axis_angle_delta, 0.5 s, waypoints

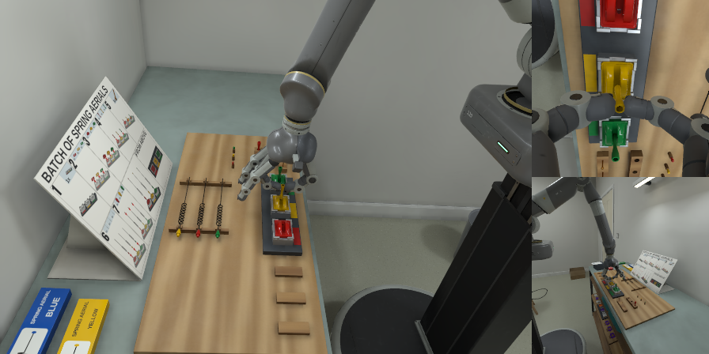R 532 -82 92, 7 -2 -100, 100 -6 7, 5, tips 0 -16 157, 30 95 177, 0 12 159, -30 95 176. Base. Camera 686 673 708, -12 -79 -60, -99 9 8

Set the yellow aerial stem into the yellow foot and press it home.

position: 0.0 0.0 -1.2; rotation: -0.10 0.33 0.94 0.1; gripper: 0.0; thumb: 0.0 0.5 -0.2; index: 0.0 0.0 0.0; middle: 0.0 -0.8 -0.4; ring: 0.0 0.0 0.0
base: 0.0 0.0 0.0
